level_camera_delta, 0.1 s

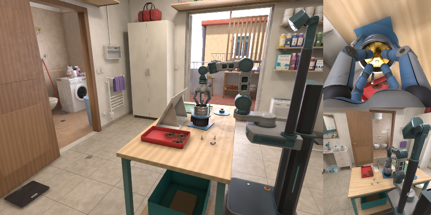R 315 394 1383, 0 100 0, -13 0 -99, 33, tips 0 -26 158, 26 0 157, 0 26 158, -26 0 157. Base. Camera 585, 0 29 96, 100 1 0

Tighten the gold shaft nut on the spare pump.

R500500500500441500500t500500500i500500500m500499500r500500499 B500500500
